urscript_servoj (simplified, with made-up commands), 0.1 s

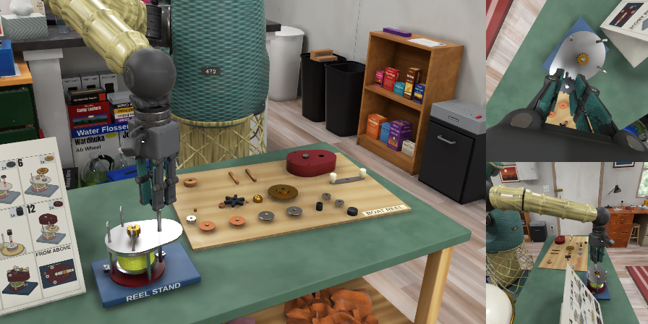R joints 114 17 52 67 -56 -74 80, 929 -79 178, 0 0 -100, -66 -75 0, 21. Torso joints 551. Camera 1755 49 631, -91 3 -42, 3 100 2
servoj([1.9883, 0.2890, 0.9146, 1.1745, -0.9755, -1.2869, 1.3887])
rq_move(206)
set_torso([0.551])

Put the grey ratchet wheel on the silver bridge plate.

servoj([1.9843, 0.2888, 0.9107, 1.1760, -0.9761, -1.2797, 1.3888])
rq_move(225)
